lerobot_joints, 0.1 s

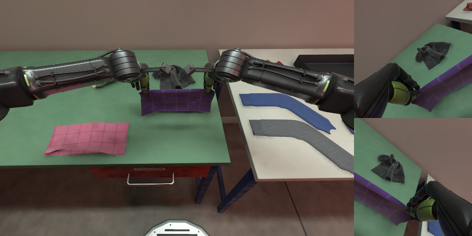R joints 82 35 -88 98 42 -69 70, 591 -113 968, 12 1 -99, 99 3 12, 0, tips 15 39 125, 21 52 126, 4 52 126, -13 47 122, -28 49 109. L joints 86 35 -93 98 44 -70 75, 588 122 966, 11 1 -99, -99 -3 -11, 0, tips 16 -37 125, 23 -50 126, 4 -49 125, -13 -47 121, -27 -49 109. Torso joints 441. Base. Head 0 52. Camera 100 0 1403, 62 0 -79, 0 -100 0
{"right_j1.pos": 81.7, "right_j2.pos": 34.9, "right_j3.pos": -87.6, "right_j4.pos": 97.7, "right_j5.pos": 42.5, "right_j6.pos": -69.0, "right_j7.pos": 69.7, "right_grip.pos": 0, "right_thumb_x.pos": 14.9, "right_thumb_y.pos": 38.9, "right_thumb_z.pos": 125.4, "right_index_x.pos": 21.2, "right_index_y.pos": 52.3, "right_index_z.pos": 126.2, "right_middle_x.pos": 4.0, "right_middle_y.pos": 51.8, "right_middle_z.pos": 126.2, "right_ring_x.pos": -12.7, "right_ring_y.pos": 47.3, "right_ring_z.pos": 122.0, "right_little_x.pos": -27.6, "right_little_y.pos": 48.7, "right_little_z.pos": 109.5, "left_j1.pos": 85.8, "left_j2.pos": 34.8, "left_j3.pos": -93.3, "left_j4.pos": 98.1, "left_j5.pos": 43.9, "left_j6.pos": -69.8, "left_j7.pos": 75.2, "left_grip.pos": 0, "left_thumb_x.pos": 16.0, "left_thumb_y.pos": -36.6, "left_thumb_z.pos": 125.2, "left_index_x.pos": 22.6, "left_index_y.pos": -50.0, "left_index_z.pos": 125.6, "left_middle_x.pos": 3.7, "left_middle_y.pos": -48.7, "left_middle_z.pos": 125.3, "left_ring_x.pos": -12.7, "left_ring_y.pos": -47.1, "left_ring_z.pos": 121.5, "left_little_x.pos": -27.2, "left_little_y.pos": -48.6, "left_little_z.pos": 109.3, "t1.pos": 440.8, "forward.pos": 0.0, "left.pos": 0.0, "turn_left.pos": 0.0, "pan.pos": 0.2, "tilt.pos": 51.6}

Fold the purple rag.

{"right_j1.pos": 79.9, "right_j2.pos": 36.6, "right_j3.pos": -88.1, "right_j4.pos": 102.2, "right_j5.pos": 39.1, "right_j6.pos": -70.1, "right_j7.pos": 72.8, "right_grip.pos": 0, "right_thumb_x.pos": 16.7, "right_thumb_y.pos": 57.8, "right_thumb_z.pos": 118.7, "right_index_x.pos": 20.0, "right_index_y.pos": 41.7, "right_index_z.pos": 122.4, "right_middle_x.pos": 4.1, "right_middle_y.pos": 47.2, "right_middle_z.pos": 123.8, "right_ring_x.pos": -12.7, "right_ring_y.pos": 47.9, "right_ring_z.pos": 122.0, "right_little_x.pos": -27.0, "right_little_y.pos": 49.0, "right_little_z.pos": 109.4, "left_j1.pos": 84.3, "left_j2.pos": 36.3, "left_j3.pos": -93.8, "left_j4.pos": 102.6, "left_j5.pos": 40.5, "left_j6.pos": -71.1, "left_j7.pos": 78.5, "left_grip.pos": 0, "left_thumb_x.pos": 17.0, "left_thumb_y.pos": -54.2, "left_thumb_z.pos": 119.0, "left_index_x.pos": 20.3, "left_index_y.pos": -40.0, "left_index_z.pos": 121.6, "left_middle_x.pos": 4.1, "left_middle_y.pos": -45.2, "left_middle_z.pos": 123.5, "left_ring_x.pos": -12.7, "left_ring_y.pos": -47.0, "left_ring_z.pos": 121.5, "left_little_x.pos": -27.1, "left_little_y.pos": -48.6, "left_little_z.pos": 109.3, "t1.pos": 440.7, "forward.pos": 0.0, "left.pos": 0.2, "turn_left.pos": 0.0, "pan.pos": 0.2, "tilt.pos": 51.6}
